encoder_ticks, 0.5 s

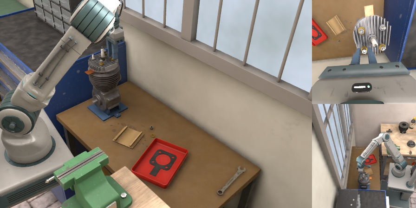R joints 33 40 82 105 -42 73 -125, 481 180 282, 0 0 -100, -10 100 0, 22. Torso joints 503. Base. Camera -38 -881 943, 45 65 -61, 83 -56 2
2428,2506,2978,3244,1573,2878,621,22,503,0,0,2048

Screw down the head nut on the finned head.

2428,2510,2979,3241,1574,2882,607,0,503,0,0,2048
